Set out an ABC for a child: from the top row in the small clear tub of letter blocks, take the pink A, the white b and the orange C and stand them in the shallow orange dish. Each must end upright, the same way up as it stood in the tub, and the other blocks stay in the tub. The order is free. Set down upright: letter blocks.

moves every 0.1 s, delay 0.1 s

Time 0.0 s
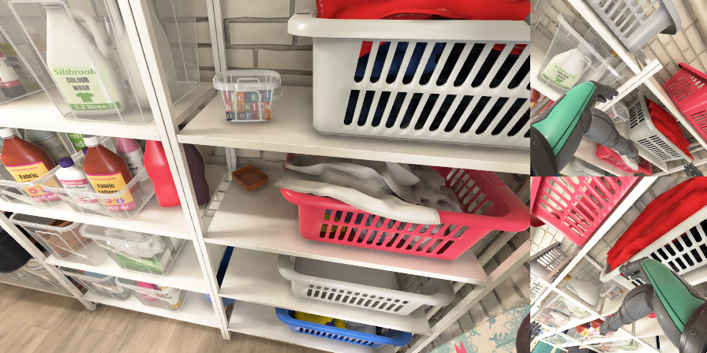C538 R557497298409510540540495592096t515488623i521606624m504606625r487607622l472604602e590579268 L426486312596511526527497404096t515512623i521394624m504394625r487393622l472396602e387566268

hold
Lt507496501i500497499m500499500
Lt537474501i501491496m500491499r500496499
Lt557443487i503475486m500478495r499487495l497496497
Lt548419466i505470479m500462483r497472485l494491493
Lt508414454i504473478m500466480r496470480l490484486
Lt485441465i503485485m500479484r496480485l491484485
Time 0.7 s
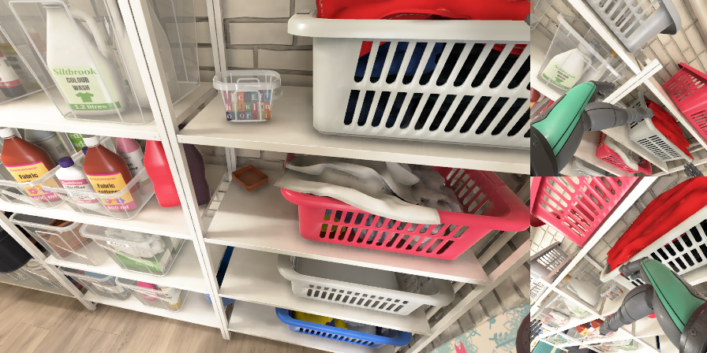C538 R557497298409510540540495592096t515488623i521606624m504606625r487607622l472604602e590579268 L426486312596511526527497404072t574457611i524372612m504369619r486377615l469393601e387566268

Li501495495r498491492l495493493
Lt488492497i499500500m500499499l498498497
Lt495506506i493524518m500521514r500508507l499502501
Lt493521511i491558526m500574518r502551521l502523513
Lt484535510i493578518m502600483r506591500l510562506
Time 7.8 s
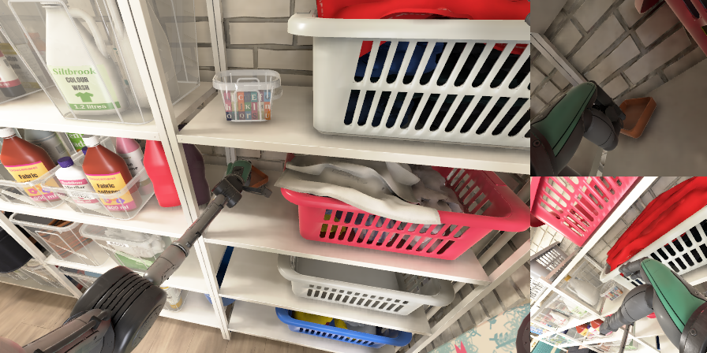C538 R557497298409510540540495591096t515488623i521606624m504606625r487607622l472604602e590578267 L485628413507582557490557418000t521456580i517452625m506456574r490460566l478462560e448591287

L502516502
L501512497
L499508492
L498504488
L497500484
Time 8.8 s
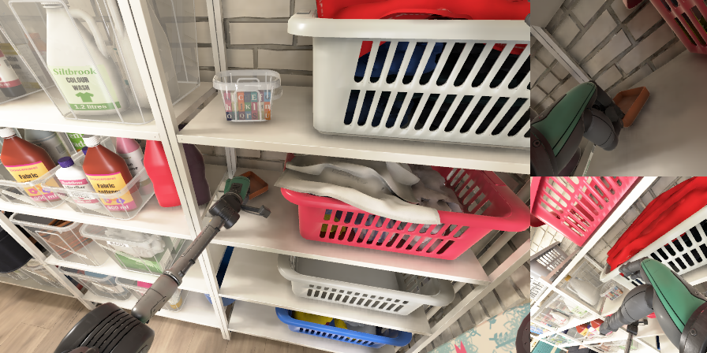C538 R557497298409510540540495592096t515488623i521606624m504606625r487607622l472604602e590579268 L484635398508583555489555418000t521456580i517453624m506456574r490460566l478462560e444599277

L497500464497501501500i500499500
L497500465497501501500
L498500465
L498500465498501500500
L497500467497501500500
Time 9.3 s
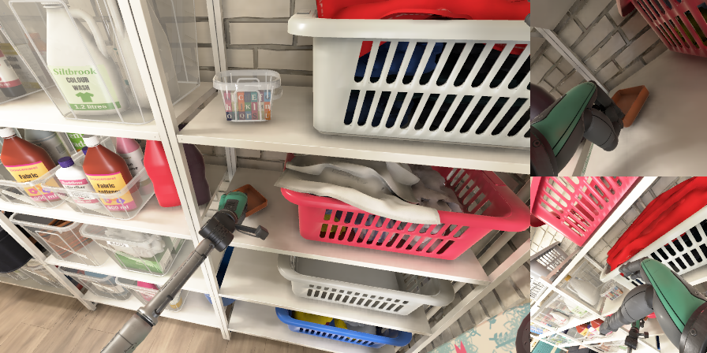C538 R557497298409510540540495592096t515488623i521606624m504606625r487607622l472604602e590579268 L483636378508586551487551415000t521456580i518454624m506456574r490460566l478462560e435605261

L497500470
L498500474498501500500
L498500477
L499500480499501501500
L499499482
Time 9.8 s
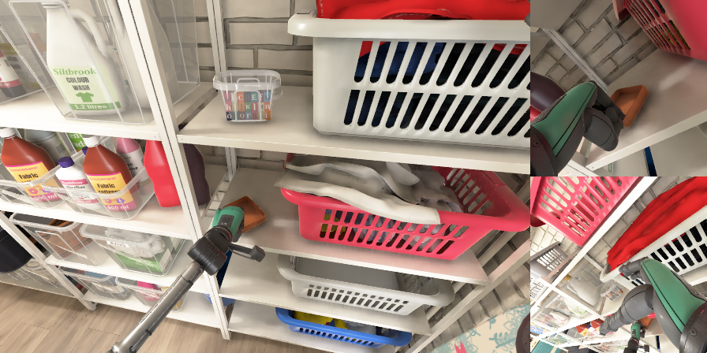C538 R557497298409510540540495592096t515488623i521606624m504606625r487607622l472604602e590579268 L482636363508588547486548414000t521456580i518454624m506456574r490460566l478462560e428607249

L499499484499501500500
L498500486
L499500492
hold
hold
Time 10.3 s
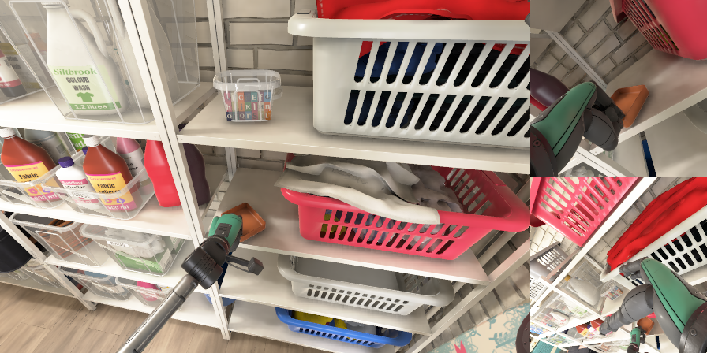C537 R557497298409510540540495592096t515488623i521606624m504606625r487607622l472604602e590579268 L482635356509588546484547413000t521456580i518454624m506456574r490460566l478462560e426606243

hold
Li500498501
L500499501
L500497504
L500492505
L499486504
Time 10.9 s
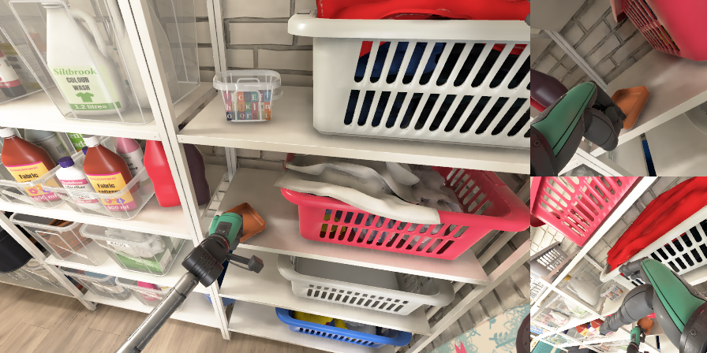C537 R557497298409510540540495592096t515488623i521606624m504606625r487607622l472604602e590579268 L482635357509588546484547413000t521456580i518452625m506456574r490460566l478462560e426606243

L499481501
L498477498e490496505
L492478489500499500500
L482484476501498500500
L474490466501496500500
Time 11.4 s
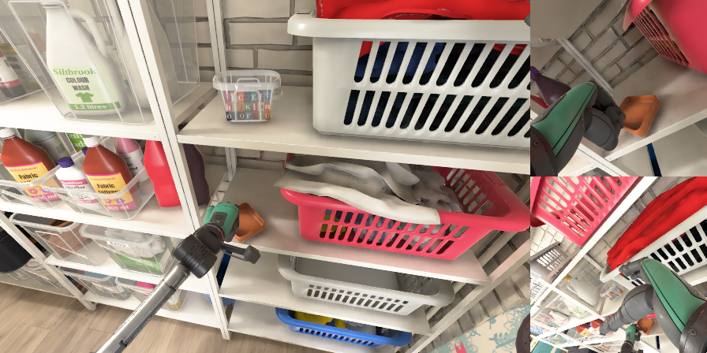C538 R557498298409510540540495592096t515488623i521606624m504606625r487607622l472604602e590579268 L480625356508588546485547413000t521456580i518452625m506456575r490460566l478462560e422605245

L469494463501494500500
L464497467501493500500
L459500475501493500500
L455503483501492501500
L451504488501490501500e490486471
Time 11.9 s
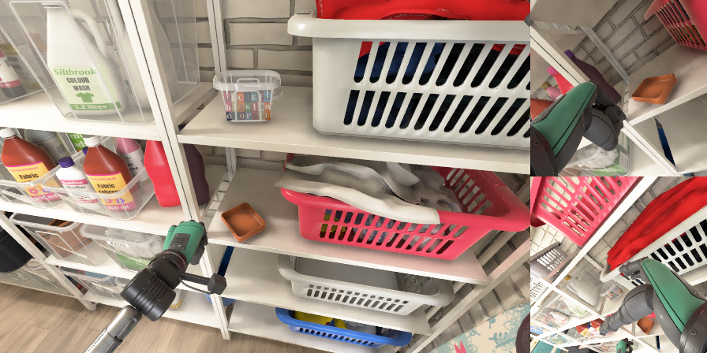C537 R557497298409510540540495592096t515488623i521606624m504606625r487607622l472604602e590579268 L460622338503587549495549413000t521456580i518452625m506456575r490460566l478462560e412600223

L450504492501490500500
L452503496500491500500
L454503499500491501500
L455504501500492501500
L456505503500492500500e493493496
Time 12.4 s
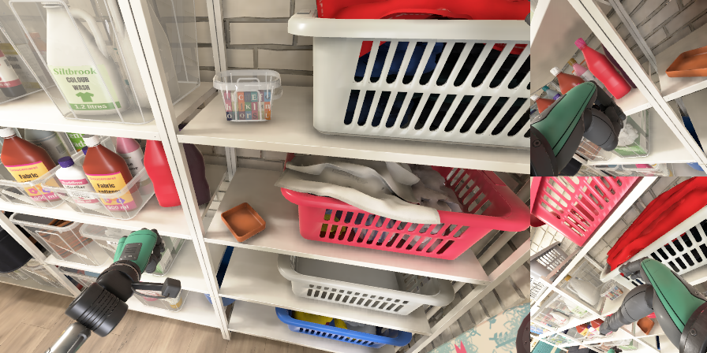C538 R557497298409510540540495592096t515488623i521606624m504606625r487607622l472604602e590579268 L434624336495587550510550414000t521456580i518452625m506456575r490460566l478462560e408593211

L456505505500492500500
L466504504500494500500
L484501502
hold
hold
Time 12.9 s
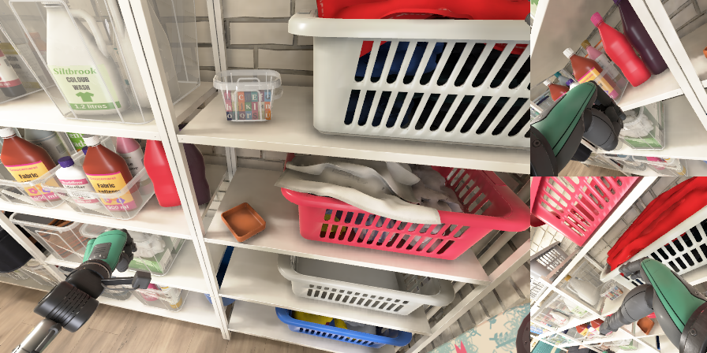C538 R557497298409510540540495592096t515488623i521606624m504606625r487607622l472604602e590579268 L417625337491587549518550415000t521456580i518452625m506456575r490460566l478462560e405590210

hold
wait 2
L501500499
hold
hold
L500500500
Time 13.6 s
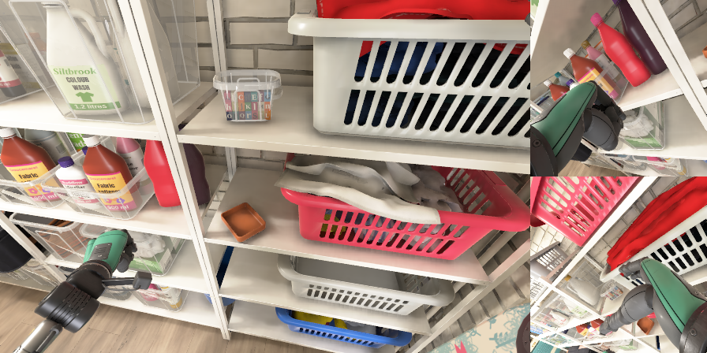C538 R557497298409510540540495592096t515488623i521606624m504606625r487607622l472604602e590579268 L418625337490587549518550415000t521456580i518452625m506456575r490460566l478462560e405590210

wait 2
Ri499500500m500493500r500499500
Ri497500500m500467494r500480501l501492504
Ri495500500m501445473r501448487l503463506
Rm502451457r502438457l507439486
Ri497500500m502474462r502461448l506448460
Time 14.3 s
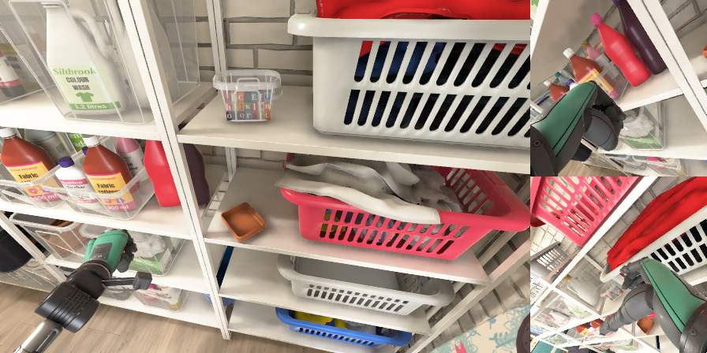C538 R557497298409510540540495592079t515488623i517605624m505558608r488565615l474577609e590579268 L418626337490587549518550415000t521456580i518452625m506456575r490460566l478462560e405590210

Rm501493480r502488463l504476456
Rm500498493r501499488l500497472
Rm500500495r500500498l500502490 L500500500
R500499500m500500496r500500498l500501497
R500495499r500501497l500500499e506496494 L500495500e508501498
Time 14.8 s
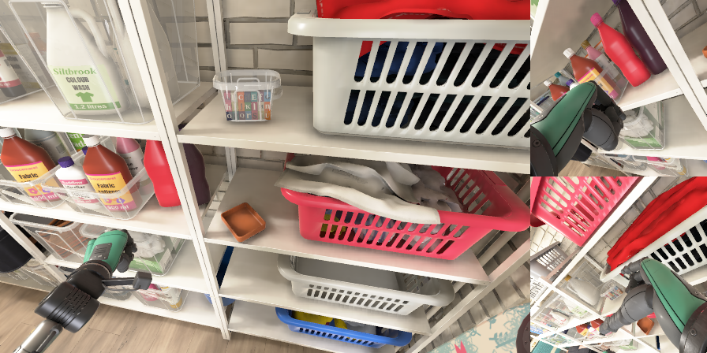C538 R557497298409510540540495592072t515488623i515605624m506544576r490540569l479539561e590579268 L418626337490587549518550415000t521456580i518452625m506456575r490460566l478462560e405590210

R500488499r500500498e513490487 L500488500e517499496
R500481499r500500499e515483483 L501480500e520494496
R500476499r500500499e515477484 L500475499e517489497
R500475499e513476486 L500475499e514486497
R500477500e510478487 L500478500e512485498
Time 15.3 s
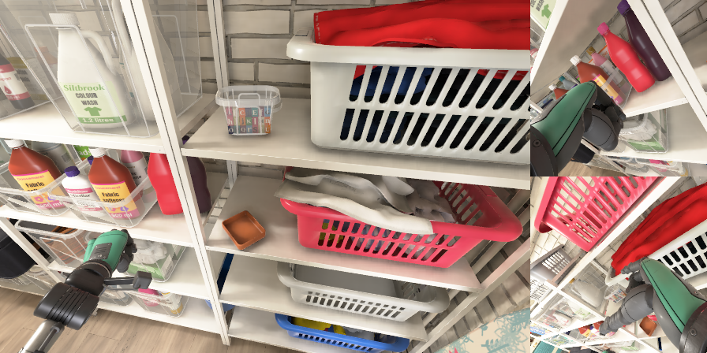C537 R557496299409510540540495591072t515488623i515605624m506544575r490540566l478539560e597579264 L418624339490586549518550415000t521456580i518452625m506456575r490460566l478462560e412596211

R500479501e508479488 L500479500e511485499
R500481501e506481489 L500481500e510485499
R500481501e507481489 L500481500e510485499
R500481501e508481488 L500481500e510485500
R500482500e508481487 L500482500e511485500
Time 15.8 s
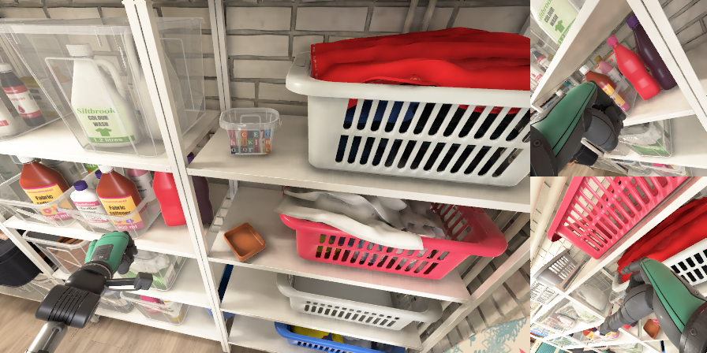C536 R557496301409510540540495591072t515488623i515605624m506544575r490540566l478539560e602579259 L418625340490586549518550415000t521456580i518452625m506456575r490460566l478462560e419600211

R500486500e506485485 L500486500e513485500
R500493500e506491484 L500493500e513491500
Re504497490 Le509498500
hold
hold
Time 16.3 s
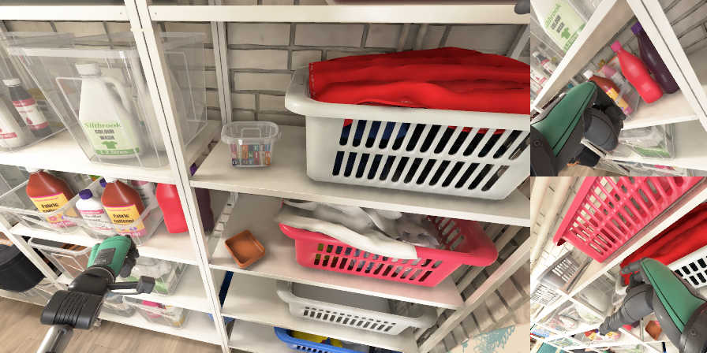C536 R557499302409510541540495591072t515488623i515605624m506544575r490540566l478539560e605580253 L418628341490587549518550415000t521456580i518452625m506456575r490460566l478462560e425601212

R500499501
R500499501t500501500i500495501
R492502513500499496500t500506501i500489501
R481505530500499489500t500511501i500485501
R474508539501499485500t500515501i500487500
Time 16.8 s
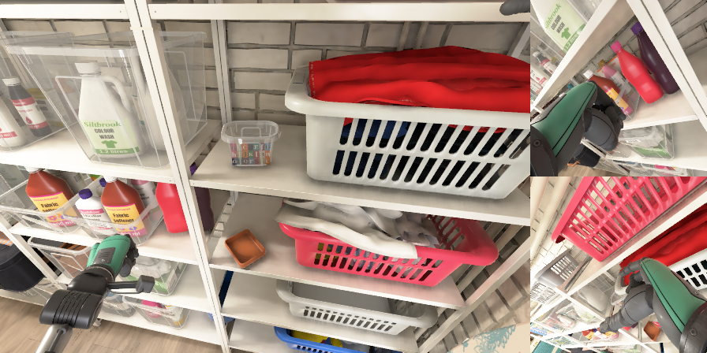C536 R556499304409512540539494592066t515490623i515599625m506544575r490540566l478539560e606579253 L418627341490586549518550415000t521456580i518452625m506456575r490460566l478462560e425601212

R472510539502499485500t500513500i500487500
R470512534502499485500t500512500i500487500
R468513527501499484500t500513500i500487500
R466514521501499484500t500512500i500488500
R465516517502499485500t500510500i500488500
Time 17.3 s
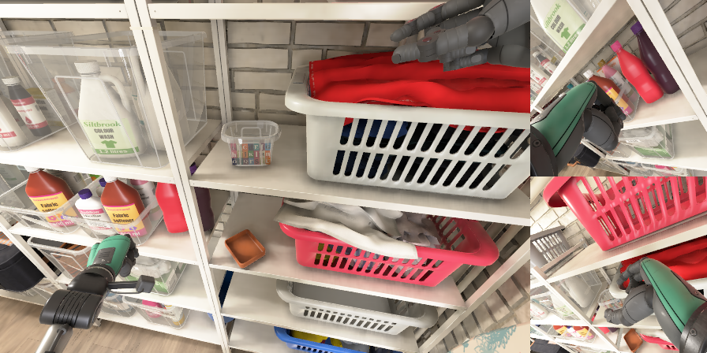C536 R539507324416540538532480593031t515513624i515575625m506544574r490540566l478539560e607569261 L418627341490586549518550415000t521456580i518452625m506456575r490460566l478462560e425601212

R463518514502499485500t500509500i500495500
R462520513502499484500t500509500i500495500
R463522512501499484500t500501500i500498500
R465522510501499485500t500509498i501487497m500500498r500500499l501500498
R467521507502498485500t500502500i500499500m501500500r499500500l501500500
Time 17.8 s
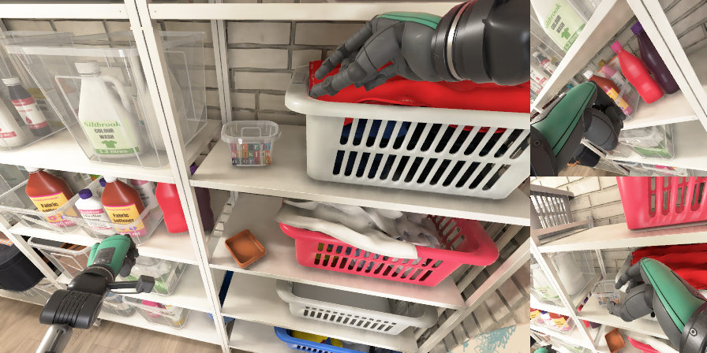C536 R519519331430561537523470593015t515524624i515565625m506543574r490540566l478539560e601563271 L418627341490586549518550415000t521456580i518452625m506456575r490460566l478462560e425601212

R469521505502499485500t500503500m500500501r500500501
R471522505501499485500t500505499i500496499m500500501r500500499l500500499
R472522505501499485500t500499500i500502500r501500500l500500499
R474521505501498484500t500500501l500500501
R476520504501498484500r500500501l500500501
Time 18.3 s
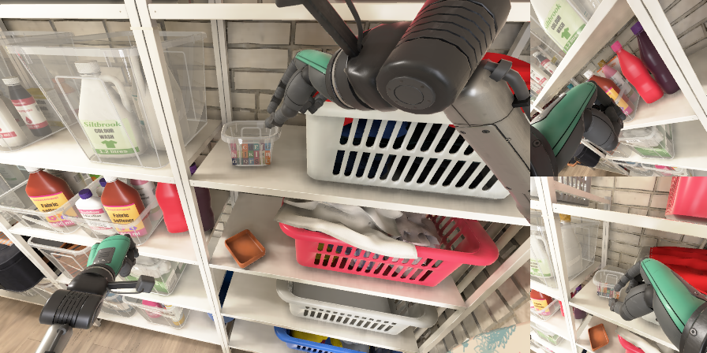C536 R503531334450578537510463592008t515529624i516561625m506543574r490540566l479539559e592558280 L418627341490586549518550415000t521456580i518452625m506456575r490460566l478462560e425601212

R479520508502499484500
R481519514502498483500
R484518522502498483500
R487517530502498483500i499500500e485485509
R490516534502499485500
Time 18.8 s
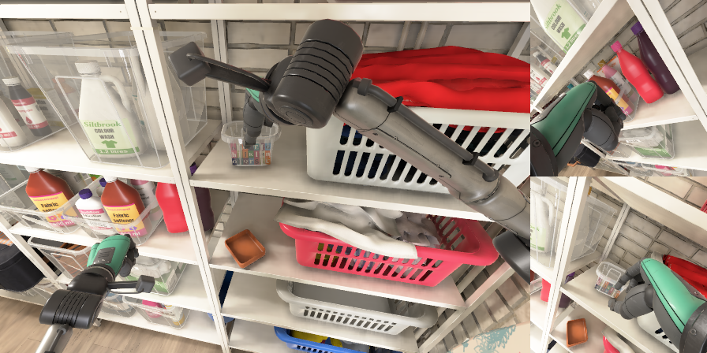C536 R493543343476589538494459591010t515529625i516564625m506543574r490540566l479539560e582552287 L418627341490586549518550415000t521456580i518452625m506456575r490460566l478462560e425601212

R493514535501500488500
R496513533498500492500
R498511531497501495500
R499510531495503497500
R499508532492504499500
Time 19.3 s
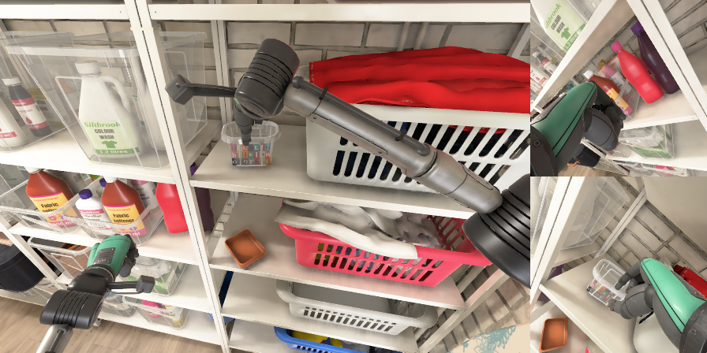C536 R490551360493593536487464592010t515529625i515564625m506543574r490540566l479539560e573547290 L418627341490586549518550415000t521456580i518452625m506456575r490460566l478462560e425601212

R501507533490506500500
R502506533489507501500e475483504
R502503523492506501500e483482502
R502500509
hold
